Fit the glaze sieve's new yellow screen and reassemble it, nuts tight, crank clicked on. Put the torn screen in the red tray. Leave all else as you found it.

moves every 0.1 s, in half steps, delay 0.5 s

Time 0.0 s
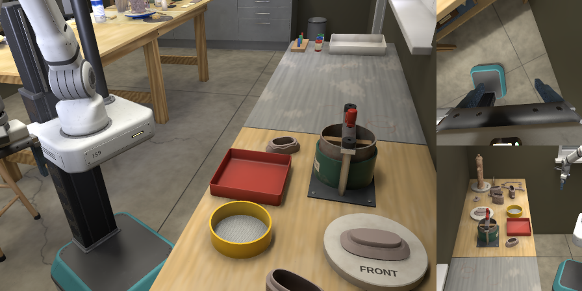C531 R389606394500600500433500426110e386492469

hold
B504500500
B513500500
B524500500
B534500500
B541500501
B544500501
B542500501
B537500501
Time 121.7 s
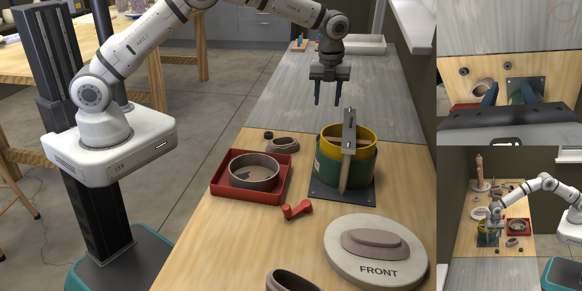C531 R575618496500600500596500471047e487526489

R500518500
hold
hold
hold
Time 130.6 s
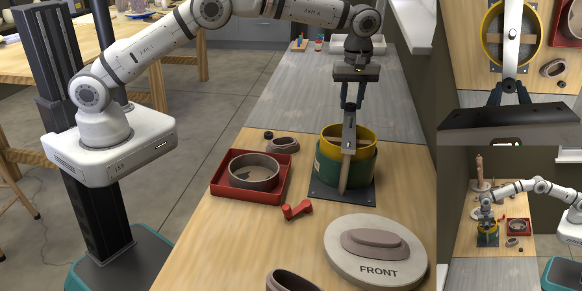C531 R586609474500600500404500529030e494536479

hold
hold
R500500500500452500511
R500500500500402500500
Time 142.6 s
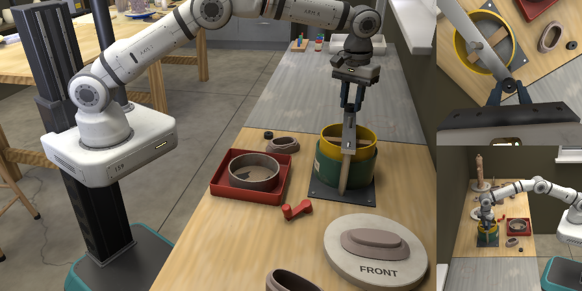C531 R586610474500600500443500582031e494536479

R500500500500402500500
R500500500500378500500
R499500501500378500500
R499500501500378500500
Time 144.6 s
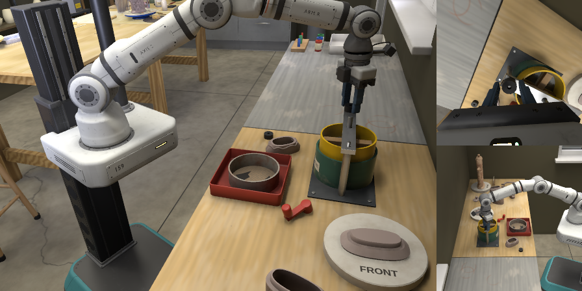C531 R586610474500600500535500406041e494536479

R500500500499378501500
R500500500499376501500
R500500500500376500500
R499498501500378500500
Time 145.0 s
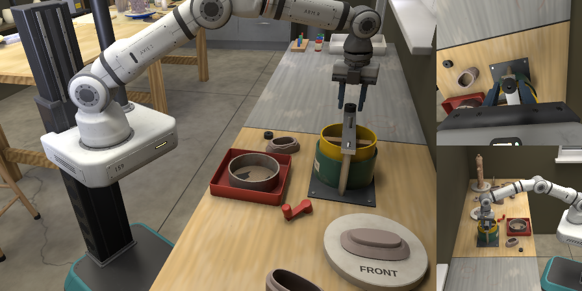C531 R586610474500600500595500468041e494536479

R500498500500386500483
R500500500500426500500
R500500500500480500500
R500500500500544500500
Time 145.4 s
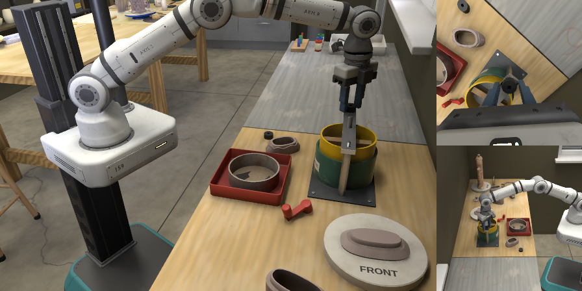C531 R586610474500600500585501552041e494536479

R500500500500594500500
R500500500500618500492
R500500500500624500500
R500500500500624500500
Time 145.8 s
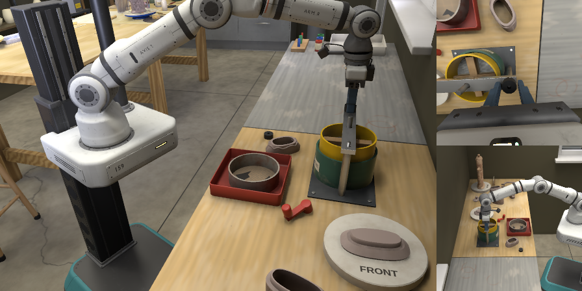C531 R586610474500600500527500596032e494536479

R500500500500622500500
R500500500500622500500
R500500500501624499500
R500500500500624497500
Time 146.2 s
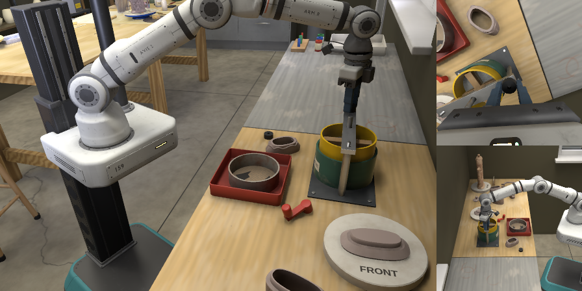C531 R586610474500600500572500569031e494536479

R500500500499624499500
R500500500500622500500
R500500500500622500500
R500500500499624499500
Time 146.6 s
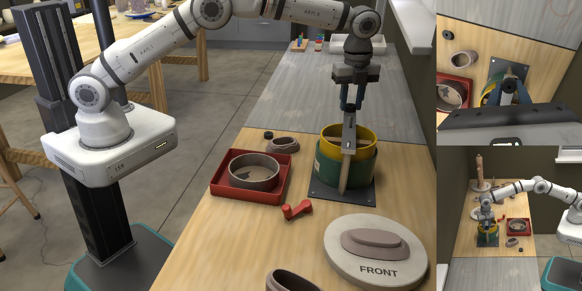C531 R586610474499600500599501488031e494536479

R500500500499624499500
R500500500500622500500
R500500500500622500500
R500500500499624499500
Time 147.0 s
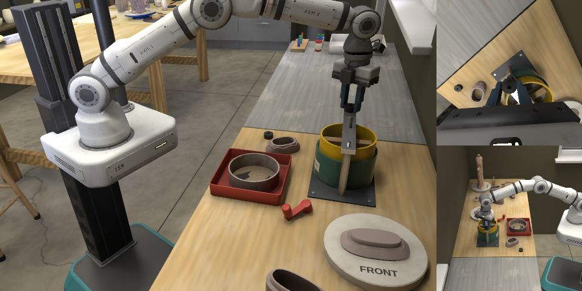C531 R586610474500600500554500416031e494536479

R500500500499624499500
R500500500500624500500
R500500500500622500500
R500500500500622500500
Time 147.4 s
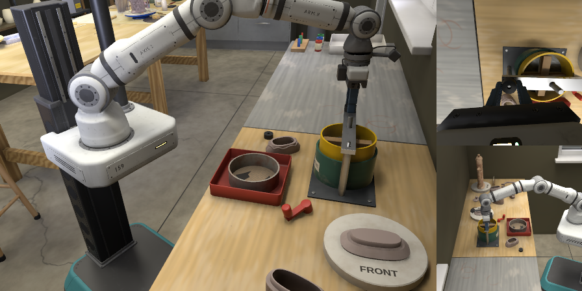C531 R586610474500600500469500405031e494536479

R500500500501624499500
R500500500501624499500
R500500500500624500500
R500500500499622499500
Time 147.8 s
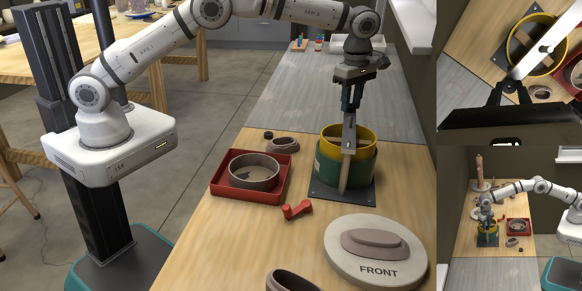C531 R586610474500600500407500465031e494536479

R500500500499614499500
R500500500499574499500
R500500500499530499500
hold
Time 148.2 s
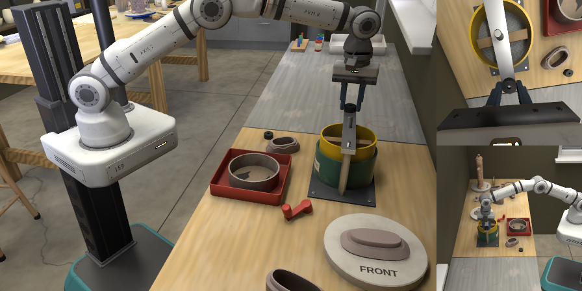C531 R586610474500600500413500550031e494536479

hold
R500500500500452500510
R500500500500404500500
R500500500499382499500
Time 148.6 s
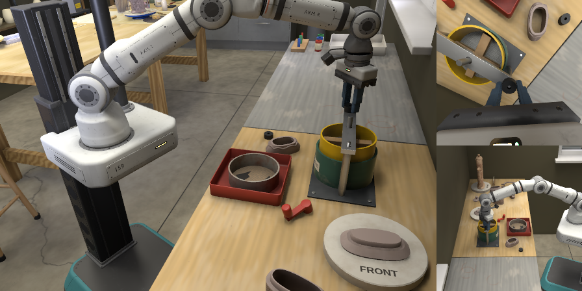C531 R586610474500600500470500596031e494536479

R500500500500382500500
R499498501500382500500
R500500500500382500500
R500498500500380500500
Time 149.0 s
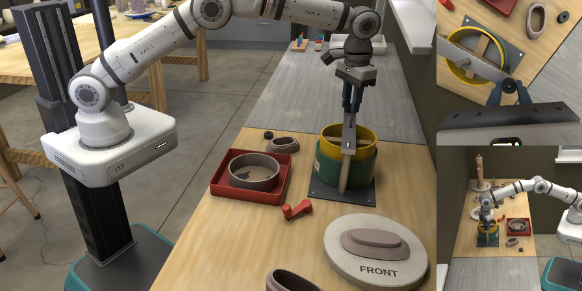C531 R586610474499600500462500592031e494536479

R500500500500380500500
R500500500500382500500
R500500500499382501500
R500498500499380501500
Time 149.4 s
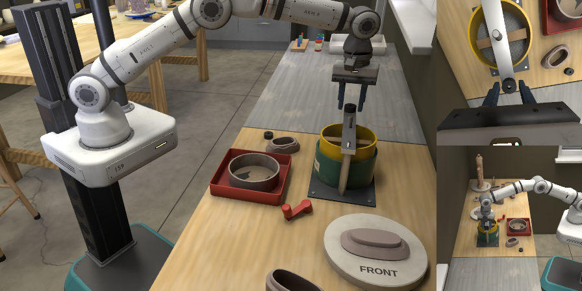C531 R586611474500600500405500532041e494536479

R499500501500380500500
R499498499500382500500
R499498499500382500500
R500500500500382500500
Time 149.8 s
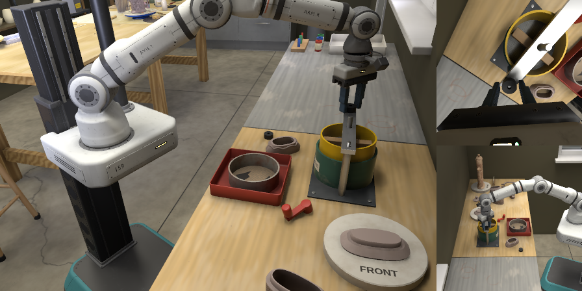C531 R586611474500600500414500450041e494536479

R500500500500380500500
R500500500499380501500
R500500500499382501500
R499500501500382500500
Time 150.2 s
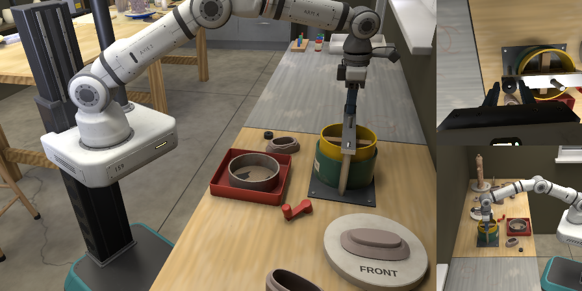C531 R586610474500600500482500402041e494536479

R499498501500380500500
R500498500500380500500
R501500501500390500479
R500500500500430500500
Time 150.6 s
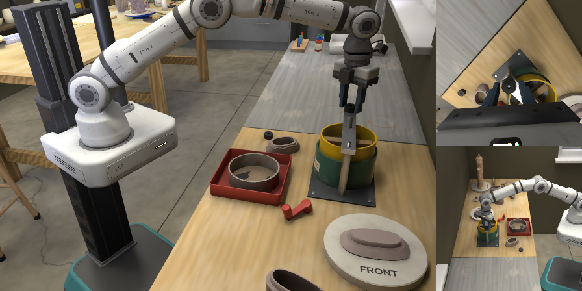C531 R586610474500600500562500422041e494536479

R499500499500472500500
R500500500
hold
hold
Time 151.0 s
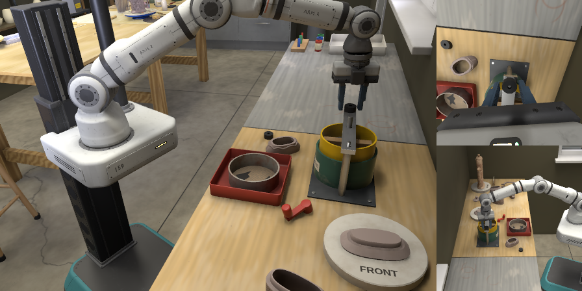C531 R586610474500600500600500496041e494536479

hold
hold
R500500500499546499500
R500500500499594499500
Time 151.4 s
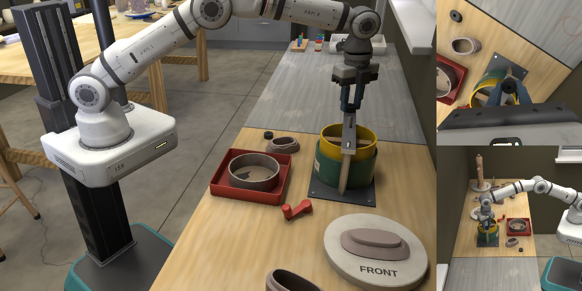C531 R586610474500600500596500528030e494536479

R500500500500614500500
R500500500501614499500
R500500500500616497500
R500500500499616499500
R500500500500616500500
R500500500500616500500
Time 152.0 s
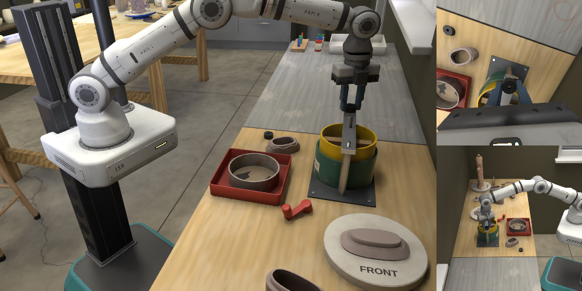C531 R586610474500600500600500496030e494536479

R500500500500616500500
R500500500500616500500
R500500500500616500500
R499500501500616500500
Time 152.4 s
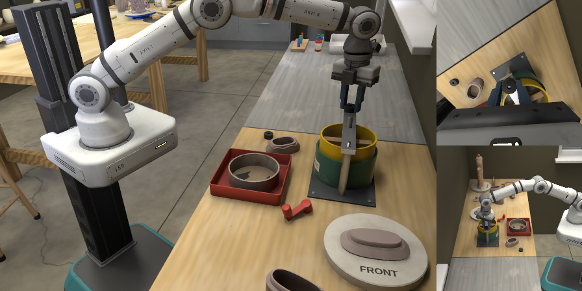C531 R586610474500600500564500423030e494536479

R499500501500616500500
R499500501500612500500
R499500501500594500500
R500500500500574500500
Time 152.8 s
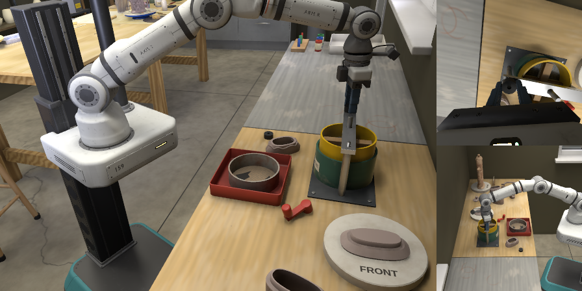C531 R586611474500600500486500401030e494536479

R500500500500484500500
hold
hold
hold
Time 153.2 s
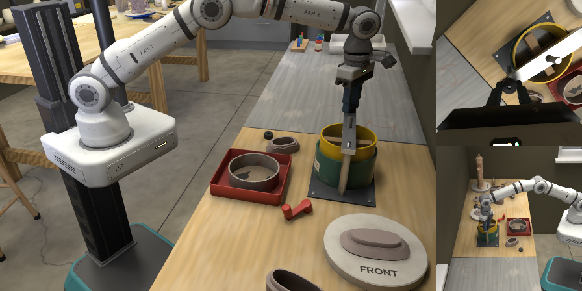C531 R586611474500600500419500442031e494536479

hold
R500500500500498500513
hold
hold
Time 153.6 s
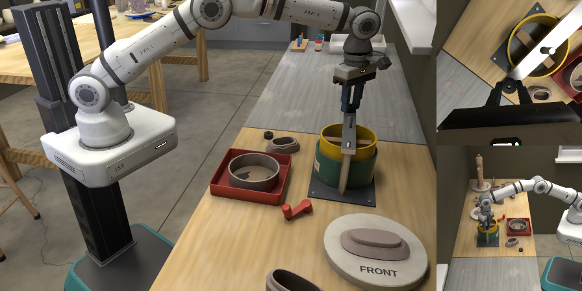C531 R586611474500600500413500450031e494536479

hold
R500496500
R500486500
R499474501
R493458504
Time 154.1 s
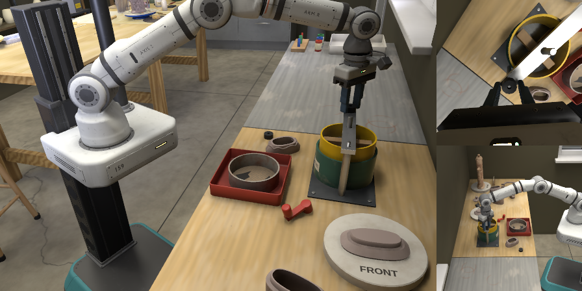C531 R586611474500600500414500449042e494536479

R487454509500498500503
R472466520500496500500
R454490530500494500500
R434516543500492500500
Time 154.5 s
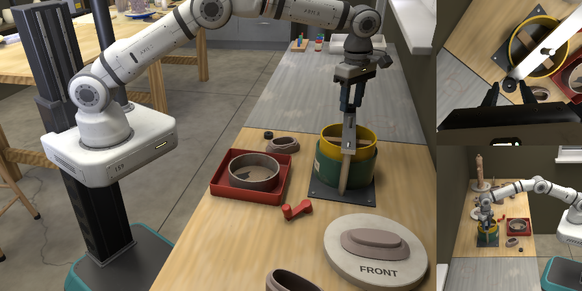C531 R586609474500600500414500449044e494536479

R419534554500492500500
R409544560500490500500
R404546564500488500500
R402546564500488500500
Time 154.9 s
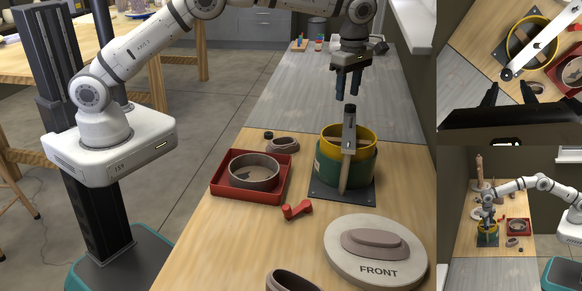C531 R582602477500600500415500447047e491531480

R403548563501490501500
R405550561501490501500
R410556559501490501500
R425568551500492500500
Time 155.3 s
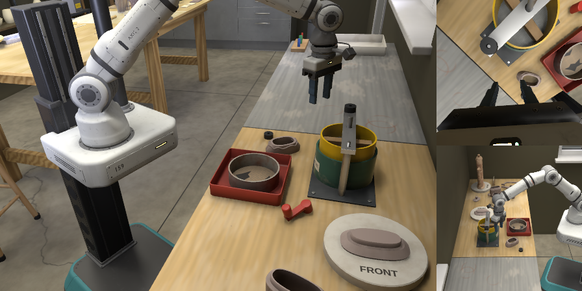C531 R565609488500600500419500442047e480517485

R443580538499494501500
R466582522
R484572512501498501500
R494552503
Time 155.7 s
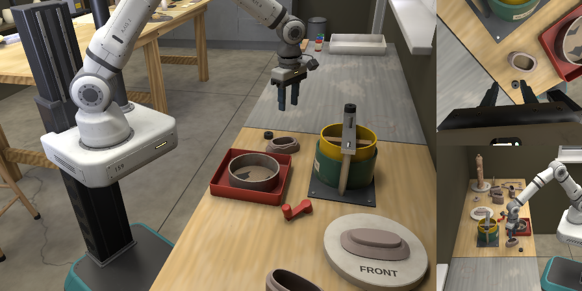C531 R545619501500600500424500435047e470508491

R497534500
R500514500
R500504500
hold
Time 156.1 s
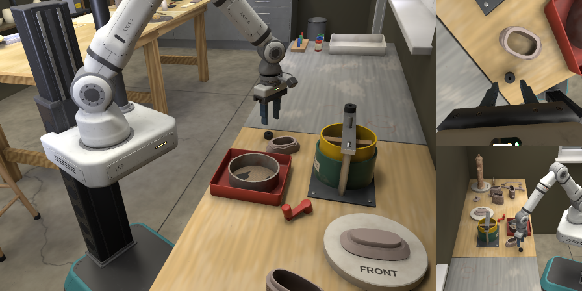C531 R534635508500600499426499433047e470509496

hold
hold
hold
hold
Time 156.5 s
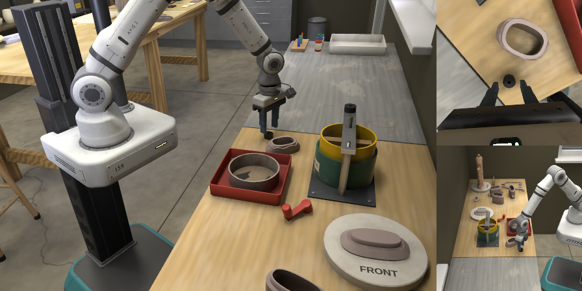C531 R534642508500600500426500432047e474512496

R500504500500488500500
R499510501500478500500
R499520501500472500500
R500526503499470499500
R499528501500480500500
R499522501500492500474
R500512500
hold
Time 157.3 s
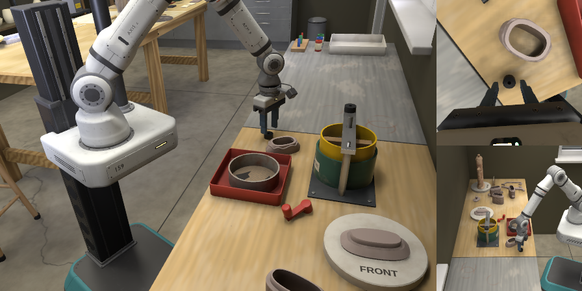C531 R534642508500600500432500427047e474513497

hold
hold
hold
hold
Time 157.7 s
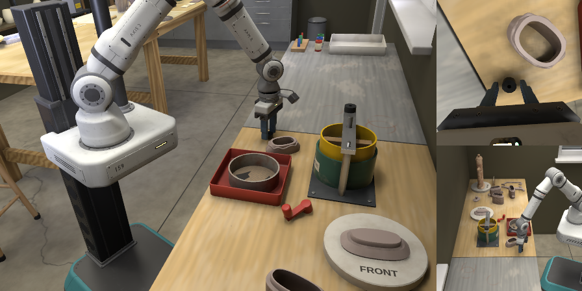C531 R533648509500600500443500418047e477515497

R500492500
R500482500500498500500
R500472500500488500500
R500462500500476500500
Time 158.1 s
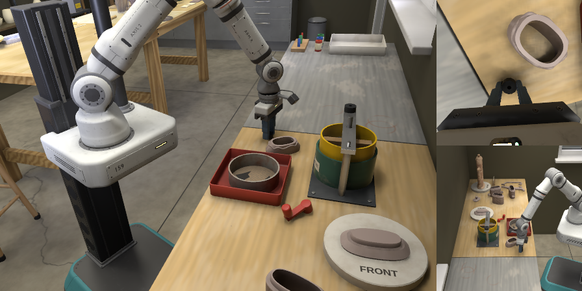C531 R533648509500600500443500418030e477516497

R500444500500460500500
R500422497500444500500
R503402492500424500500
R508394479499408501500
R519402456499398501500
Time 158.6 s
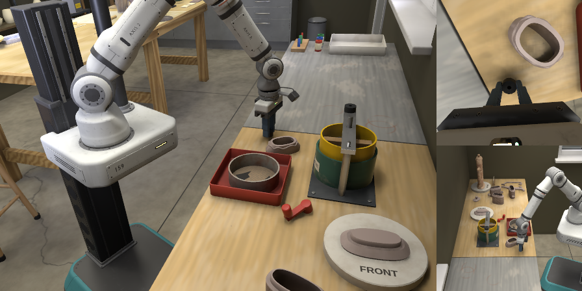C531 R533645509500600500446500416030e476514497

R531420429499392501500
R543444405500392500500
R550464388500394500500
R553476380497398500500
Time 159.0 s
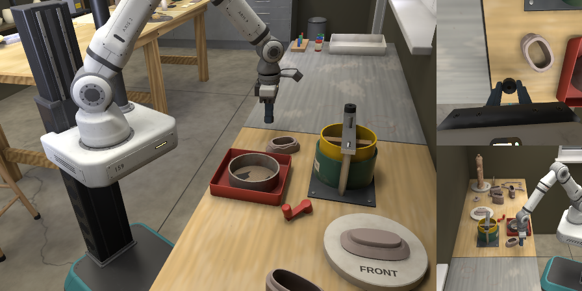C531 R534630508500600500482500402030e467507495

R555480378497400500500
R555480381497400500500
R555480381499400499500
R555480378499400499500
